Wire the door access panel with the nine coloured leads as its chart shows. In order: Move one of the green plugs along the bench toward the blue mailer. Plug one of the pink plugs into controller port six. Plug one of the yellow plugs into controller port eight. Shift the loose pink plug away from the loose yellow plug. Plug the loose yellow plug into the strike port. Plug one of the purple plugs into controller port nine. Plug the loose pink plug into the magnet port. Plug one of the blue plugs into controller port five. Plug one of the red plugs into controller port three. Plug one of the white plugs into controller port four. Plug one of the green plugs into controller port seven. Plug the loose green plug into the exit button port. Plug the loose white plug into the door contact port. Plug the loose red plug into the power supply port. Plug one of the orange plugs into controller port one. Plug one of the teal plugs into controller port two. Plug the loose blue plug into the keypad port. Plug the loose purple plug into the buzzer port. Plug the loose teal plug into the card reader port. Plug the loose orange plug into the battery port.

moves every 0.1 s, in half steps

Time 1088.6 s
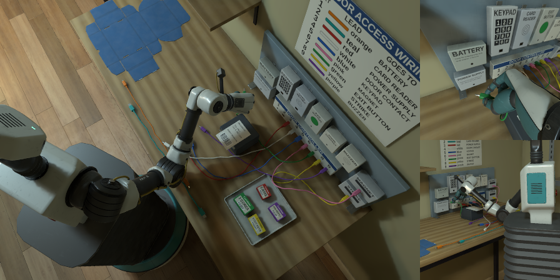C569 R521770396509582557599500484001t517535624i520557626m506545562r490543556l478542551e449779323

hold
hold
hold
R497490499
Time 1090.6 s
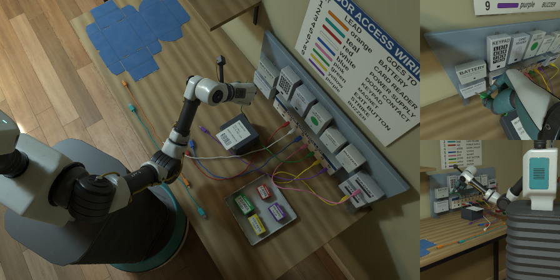C569 R521753395510582557599500484001t518535624i516558626m506545562r490543556l478542551e448760322

R520518452502510499500t499512496i502486495
R528528433502514499500
R535534414500516500500
R538542398498520501500
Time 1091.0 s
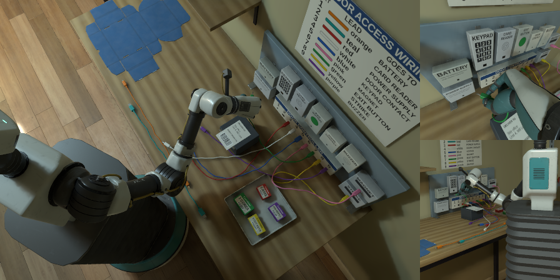C569 R527759383515582556597500475001t517535624i516558626m506545562r490543556l478542551e452764309

R535542386498526501500
R531538381498530501500
R523526377496532501500
R516518376494534500500
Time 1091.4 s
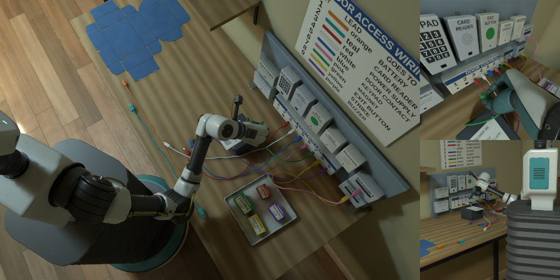C569 R535768359525582551590500457001t517535624i516558626m506545562r490543556l478542551e459765286

R506512376489538500500
R500512373485542499500t500514495i503484493
R506498382481546496500t500517494i504481492
R518480390480550493500t500520493i504478491
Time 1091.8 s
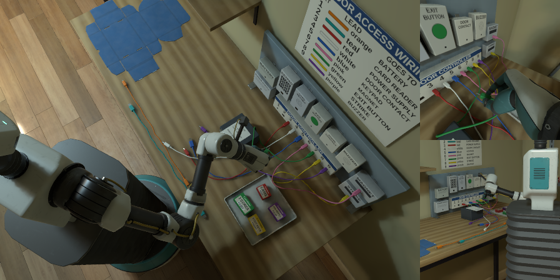C569 R537770333538586535574494433001t517535624i517557626m506545562r490543556l478542551e463760268

R538452438491546493500t501523491i504476489
R558430499503538492500t502526489i502474487
R570426554513526495500t504527489i504473487
R570436587516514498500t504526489i505475488
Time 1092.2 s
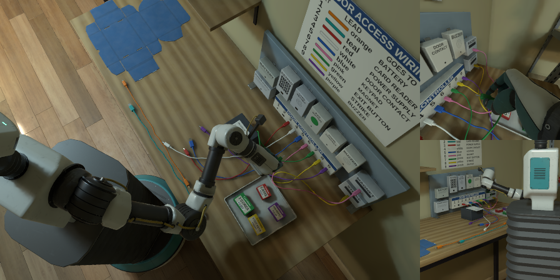C569 R548759329549584523554492416001t515535624i517556626m506545562r490543556l478542551e469757280

R565452591515504499500t504528488i505473486
R559466580513498499500
R553480561
R545488545504496500500i505473487
